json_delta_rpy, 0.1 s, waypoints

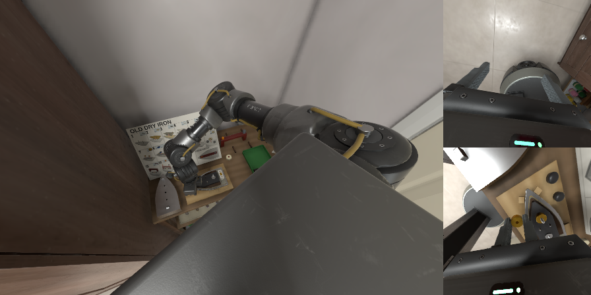R 391 -114 889, 0 0 -100, 81 -59 0, 23. L -57 451 569, 0 0 -100, 93 -36 0, 110. Base. Head -40 55. Camera 105 -46 1608, 44 -37 -82, -64 -77 0

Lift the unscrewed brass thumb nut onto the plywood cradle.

{"right": {"position": {"x": -1.0, "y": 9.7, "z": -6.7}, "rotation": {"roll": 0.0, "pitch": 0.0, "yaw": -15.7}, "grip": 0.17}, "left": {"position": {"x": -0.3, "y": -0.9, "z": 0.0}}, "base": {"forward": -0.1, "left": 0.0, "turn_left": 0.0}, "head": {"pan": 0.3, "tilt": 0.0}}
